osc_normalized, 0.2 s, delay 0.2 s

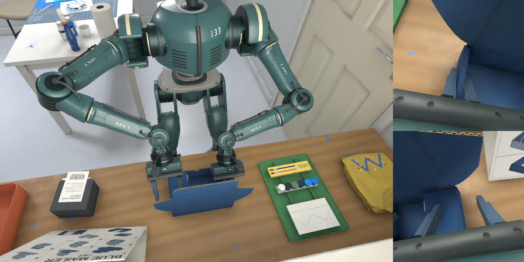R 498 -168 832, 55 2 -83, 0 -100 -2, 69. L 510 46 766, 63 0 -78, -2 -100 -1, 9. Base. Camera 824 -136 1576, -61 11 -79, 19 98 0

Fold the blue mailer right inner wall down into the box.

[0.004, 0.004, -0.117, 0.006, -0.032, 0.002, -0.03, 0.000, 0.000, 0.000, 0.000, 0.000, 0.000, 1.00, 0.000, 0.000, 0.000]
